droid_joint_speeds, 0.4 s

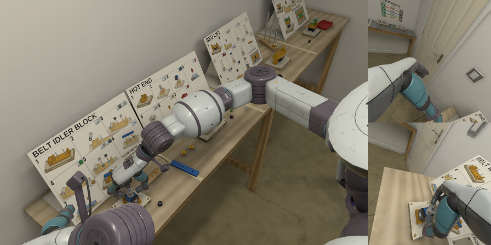R joints 106 41 -88 104 62 -54 29, 758 -35 69, 0 -2 -100, 76 65 -1, 22, tips 24 28 133, 25 88 135, 9 54 92. L joints 77 50 -11 129 41 -110 116, 697 343 424, 66 -44 -61, -42 -89 19, 119, tips 21 14 152, 30 -130 154, 6 -130 154. Torso joints 423. Base. Camera 294 543 1017, 31 -69 -65, -91 -41 0

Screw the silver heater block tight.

[-0.05, -0.09, 0.13, -0.39, 1.17, -0.04, -1.99, 0.81, 0.000, 0.000, 0.000, 0.000, 0.000, 0.000, 0.000, 0.000, 0.000, 0.00, 0.00, 0.00, 0.00, 0.00, 0.00, 0.00, 0.00, 0.000, 0.000, 0.000, 0.000, 0.000, 0.000, 0.000, 0.000, 0.000, 0.000, 0.000, 0.000, 0.000]
